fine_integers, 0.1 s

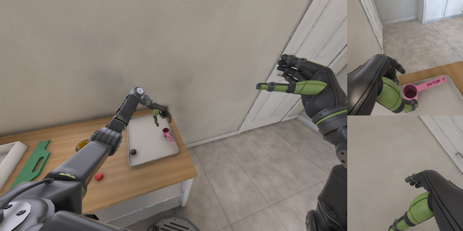R 456 -164 499, 58 81 -2, 76 -54 35, 96, tips 15 -12 123, 21 106 124, 4 106 125, -13 107 122, -28 104 102. L 566 190 119, -39 -29 -87, -59 81 0, 42, tips 15 -8 124, 15 -86 125, 6 -43 74, -10 -40 66, -21 -39 60. Base. Camera 106 18 620, 72 17 -67, 23 -97 0
45591,-16411,49898,-15788,-12079,-18706,9600,1495,-1203,12306,2111,10566,12424,395,10634,12532,-1255,10670,12162,-2815,10437,10222,56646,19003,11906,8258,-25185,2154,4239,1465,-751,12442,1450,-8635,12534,628,-4345,7406,-976,-4045,6570,-2142,-3899,5960,0,0,0

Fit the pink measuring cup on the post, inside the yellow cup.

45540,-16426,49903,-15780,-12084,-18705,9600,1492,-1200,12307,2113,10562,12425,393,10631,12533,-1256,10666,12164,-2815,10434,10224,57061,18304,10581,8129,-25293,2145,4269,1463,-777,12442,1437,-8724,12536,630,-4345,7416,-977,-4048,6585,-2122,-3900,5962,5,-12,2
